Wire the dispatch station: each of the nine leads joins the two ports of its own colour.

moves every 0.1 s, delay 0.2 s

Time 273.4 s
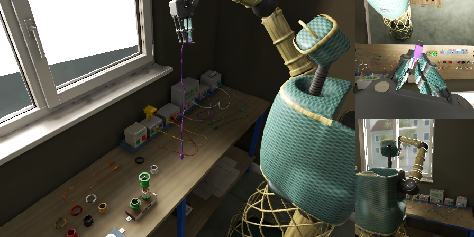C536 R511590518515596476417500445016e606571579

R523497558499532500500
R524501561499534500500
R524506563499535500500e558499530
R524511563499535500500e558502527
R525518563499536500500e559503523
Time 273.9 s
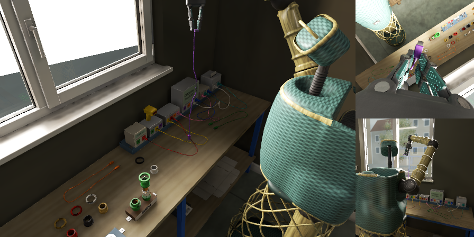C536 R524589552498595469400500508016e641568600

R524525562500536500500e557505519
R517536557501535500500
R507547547502533499500
R486557519503524497500
R468564490505514496500e472494490
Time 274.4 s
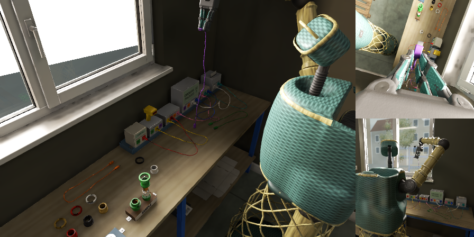C536 R536600582479594474423501563016e664570609

R461569474506510495500e458493485
R465572472504511495500e457493483
R474574478503515497500e460494482
R482577484502518498500
R485579487501520498500
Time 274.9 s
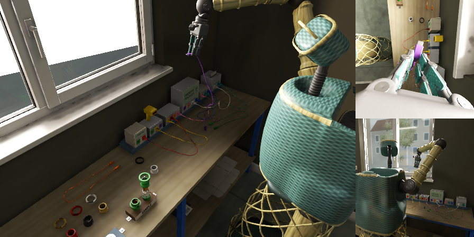C536 R521640580481597488450501586016e649567602

R485580487501522497500e455497474
R485581487502522497500e449501471
R487581488502522497500e444504468
R488580489501522497500
R487580489500522497500
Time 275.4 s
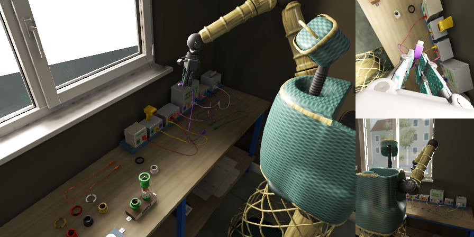C536 R513683574483599498488500599016e623567589

R486581489500522498500
R485581491501522498500e435531466
R485581498501522498500
R484579506500521498500
R482572515500518500500
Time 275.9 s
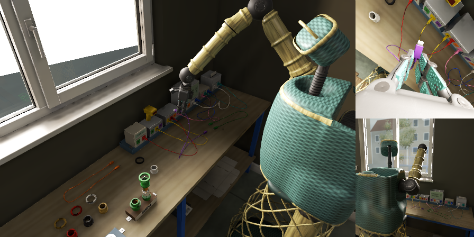C536 R506726570489599504530500595016e589582573

R482564521500515500500
R483554522500513500500
R484543520501510501500
R489524511501505501500
R495508502
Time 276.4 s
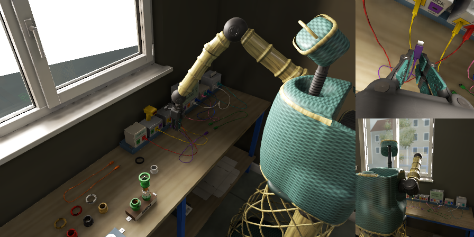C536 R498759580492600505556500583016e572603572

hold
R500500497
hold
hold
hold
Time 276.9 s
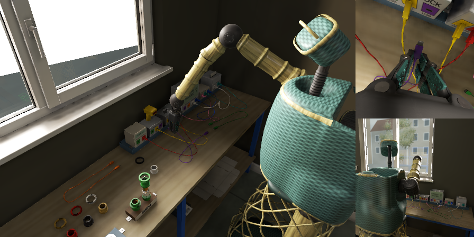C536 R495765583491599507560500580016e568608572

R499500499
hold
hold
hold
hold
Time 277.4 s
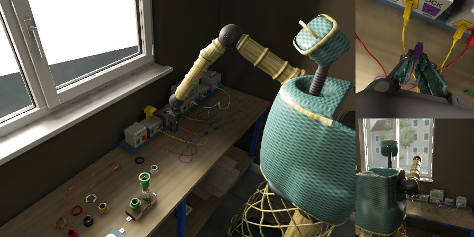C536 R495765583491599506560500580016e568609572

R491504508500501500500
R482509516500502500500
R482508516500502500500e497517513
R487503511
R493498506
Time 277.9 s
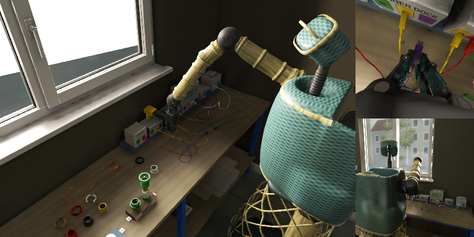C536 R490767587492599506561500579016e567613574

R496498503
hold
R499501501
hold
hold
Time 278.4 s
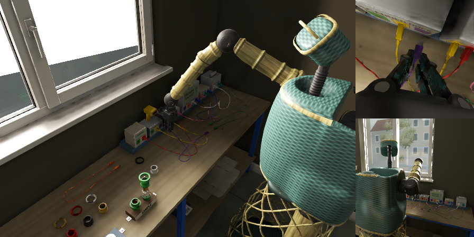C536 R487768590491599507562500579016e566616577

hold
hold
hold
hold
hold
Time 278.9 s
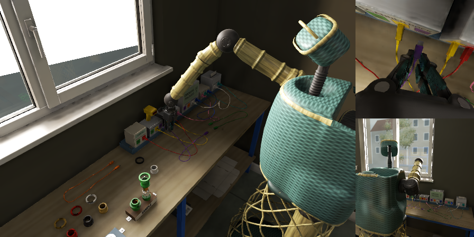C536 R487768590491599507562500579016e566616577

R501499500
hold
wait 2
R494499502
R488498504
R489499504
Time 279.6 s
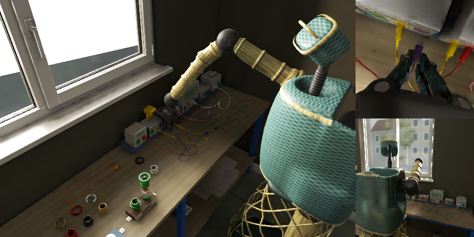C536 R486767590491599507562500579016e566616577

R492500504
R493499505
R494499504
R496499503
hold
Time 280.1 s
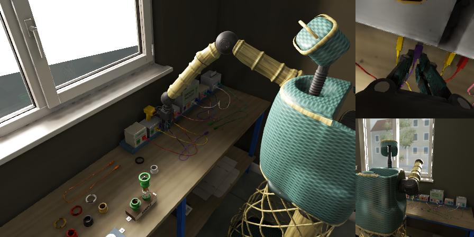C536 R482767592492599506562500579016e566619579

R498500502
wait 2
R496500503501500501500
R494500505502500502500
R494500505502500503500
R494499505502500503500
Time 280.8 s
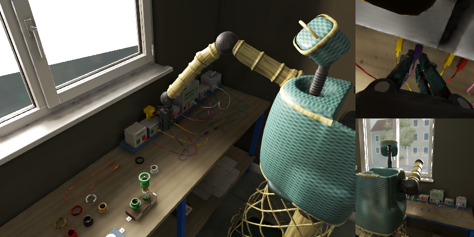C536 R482767593492599506562500579016e565620579

R493499505502500503500
R493499506
R493499506502499503500
hold
hold
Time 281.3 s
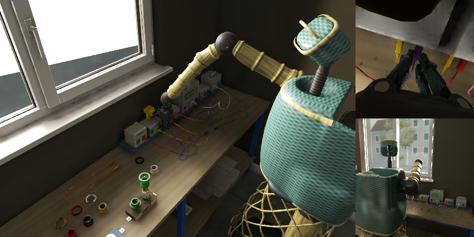C536 R481767593490599508562500578016e565620578

R497499503
R500499501
R501498500502500502500
hold
hold
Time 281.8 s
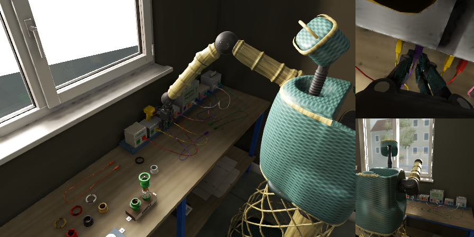C536 R481767593488599509562500579016e565619577

R501499500500500500500
hold
hold
hold
R500499500500500500500
hold
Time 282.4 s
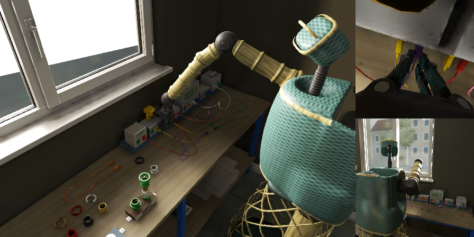C536 R481767593489599509562500579016e565619577

hold
hold
R500500500500500500514
hold
hold
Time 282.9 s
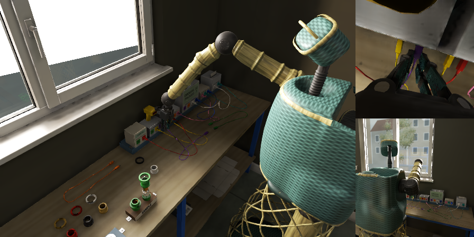C536 R481767593489599508562500579016e565619577

hold
R501498499
R503495498501500501500
R505490497501501501500
R509483494501502500500
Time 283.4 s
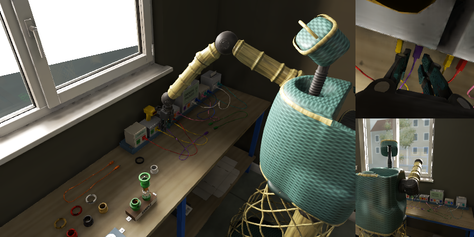C536 R482767593488599509561500579030e565618576

R515479493500505500500
R525483494500514500500
R533488497499523499500
R536495500499529498500
R537499503498532498500
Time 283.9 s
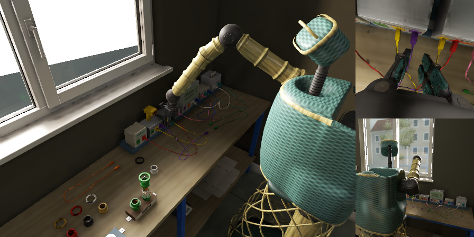C536 R490759590489599511573500568030e568608571

R538502503498533499500
R539502504499534499500
R539501504499534499500
R538501503498534499500e504491494
R538502503498533500500e507491503
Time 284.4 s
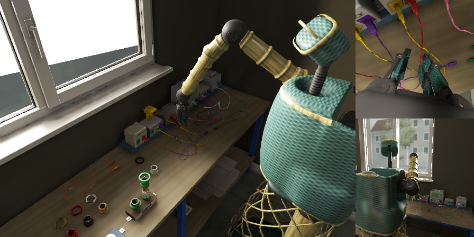C536 R513759592499599512600500507030e569598558

R539504504498533500500e508492506
R542506504498533500500e506495506
R542509503499532500500e504497506
R539514502499527500500e501502508
R534517502499521500500e499506510
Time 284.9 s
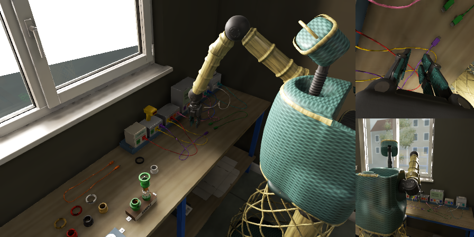C536 R535762594504600507585501447030e573595561

R526517503499514500500
R519514502500508500500
R511509500
R504503499500501500500
hold
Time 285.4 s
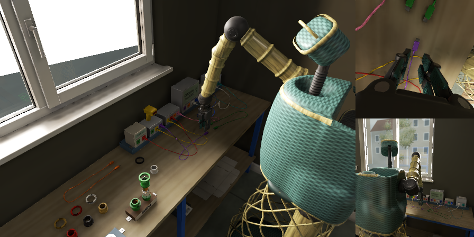C536 R548770595505600505570500429030e572597566

R501500500
hold
R500500500
R499502500
R498511501
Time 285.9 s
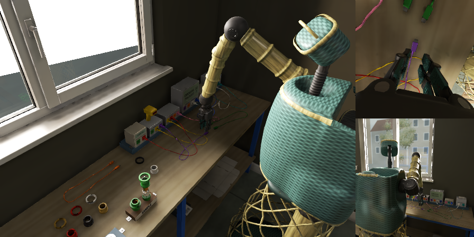C536 R548770595505600505570500428030e572598567

R498520503500501500500
R498526504
R498525503
R499521501
R500515500
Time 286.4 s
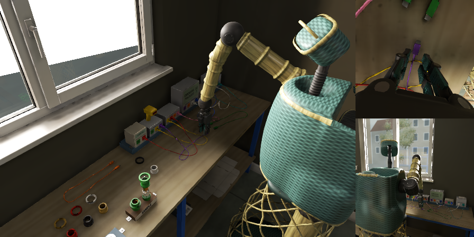C536 R548779596505600504569500428030e569605569

R501509499
R500505499
hold
R500504499500500499500
hold
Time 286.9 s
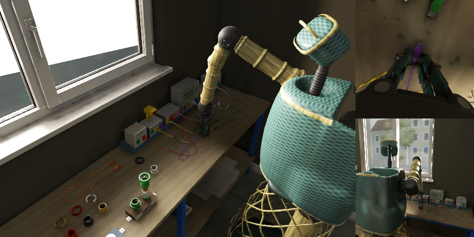C536 R547784596504600505569501428030e566611571

hold
hold
R500504500500500499490
R500504500500500499490
R500504499500500499490
R502504498500500498490
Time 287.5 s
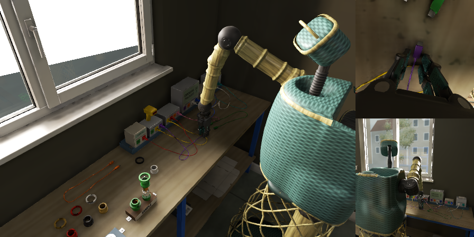C536 R547784596504600505569501428029e566611571

R502504498500499498490
R502504498499499499490
R502504498499500499500
hold
R502504498500500498492
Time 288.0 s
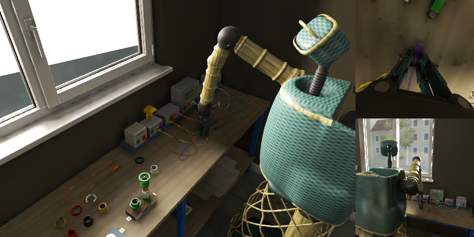C536 R547784597503600505569501428017e566611571

R502504498500500498492
R502504498499499499492
R502504498499499499500
hold
hold
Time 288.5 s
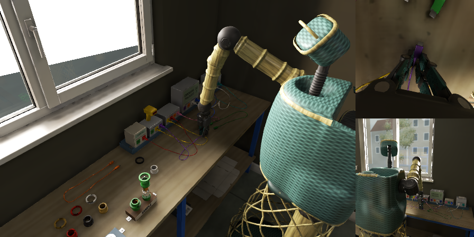C536 R547784597503600505569501428016e566611571

hold
hold
R502496498
R502486498
R500474499500496499500
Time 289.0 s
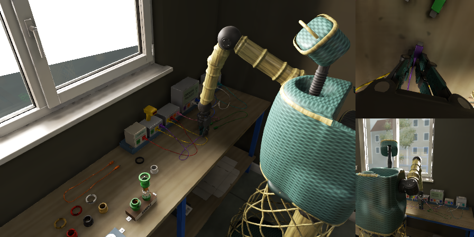C536 R547784597503600505569501428016e566611571

R500464499500492499500
R500455500500488500500
R500448500500485500500e529457492
R501443500500483499500e534454491
R502440498500482499500
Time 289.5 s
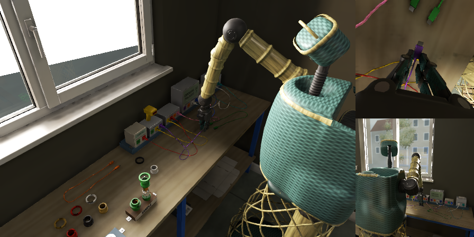C536 R547766596504600506579501438016e576592565

R504440495500481500500
R508442490500479500500
R515446482500478499500
R521452475500476499500
R525466473500473499500
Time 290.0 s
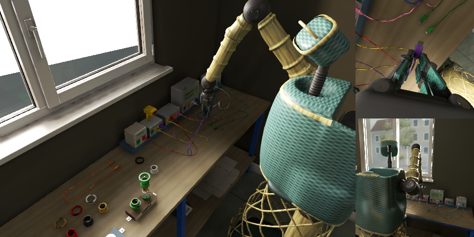C536 R550734593502600508596501471016e598568557

R524481479500470499500e536479504
R512503502500468500500
R497521526500468500500
R486532541500471500500
R481534546500475500500
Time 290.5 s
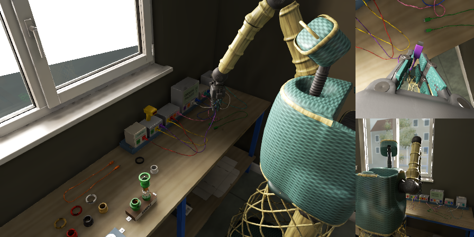C536 R560722585498599510598500519016e613559558

R481534546501478500500
R482535545501480501500
R480538544501484501500
R479540543501487501500
R479540542501489501500e490544542
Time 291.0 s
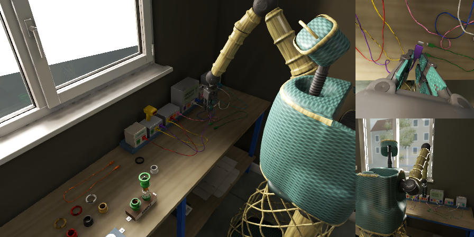C536 R551740609494600507579500561016e607576588

R480539540501491501500
R480536537501493501500
R480531534501494501500
R478520528501496501500
R478511522500498501500
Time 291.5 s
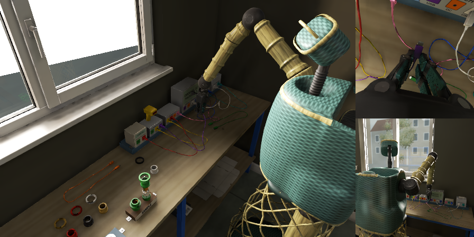C536 R541761631493600506565500576016e603600610

R482503515
R487501510
R491499506
R495500503
hold
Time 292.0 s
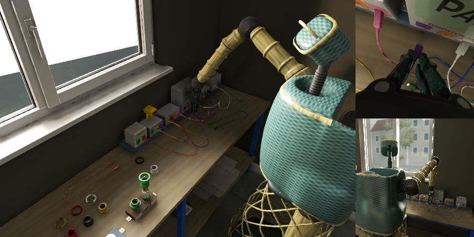C536 R531767643492599506562500579016e602612618

hold
hold
hold
hold
R493498502
R486497505e499506502
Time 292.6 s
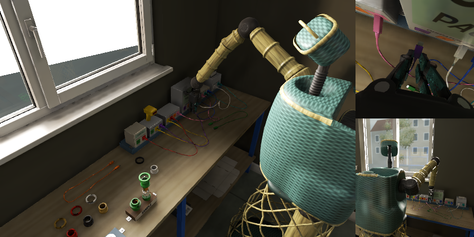C536 R530767644491599506562500579016e602613618

R487498505e499507503
R492499505e499505502
R493499505e499504502
R493499504e499504502
R495499503e499502500
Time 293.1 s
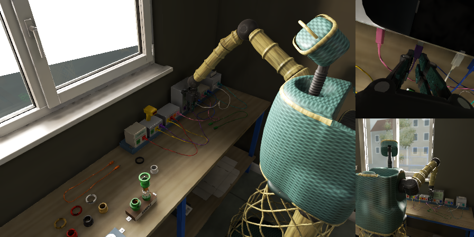C536 R524767646492600506562500579016e601616620

Re499500499
hold
hold
R495499503502500502500
R493499505
R492499506502500503500
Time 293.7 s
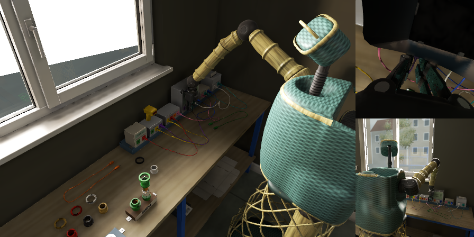C536 R524766646492600506562500578016e601616619

R493499505503500504500
R492499505
R492499506503500503500
hold
hold
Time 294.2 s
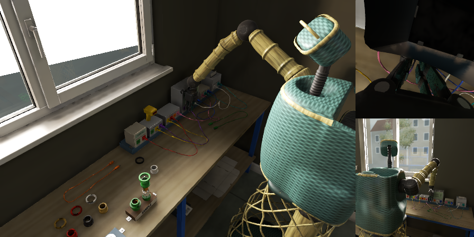C536 R523767647491599507562500578016e600616619

R496499503
R499499500
R500498500
hold
hold
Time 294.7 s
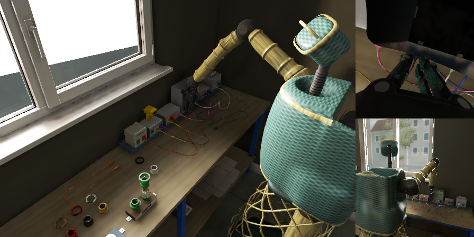C536 R523767647489599509562500578016e600615618

R500499499500500500500
hold
hold
hold
hold
